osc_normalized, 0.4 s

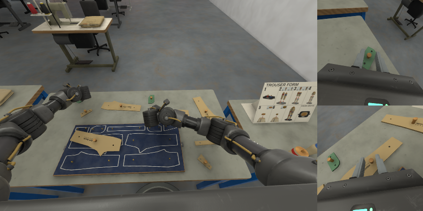R 575 -81 52, 65 -47 -60, -59 -81 0, 31. L 729 539 51, 49 67 -57, 81 -59 0, 31. Base. Camera 126 -3 660, 63 -3 -78, -5 -100 0

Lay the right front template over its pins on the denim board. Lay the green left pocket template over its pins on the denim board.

[0.049, -0.038, -0.124, 0.000, 0.000, 0.000, 0.44, 0.040, 0.048, -0.119, 0.000, 0.000, 0.000, 0.44, 0.000, 0.000, 0.000]
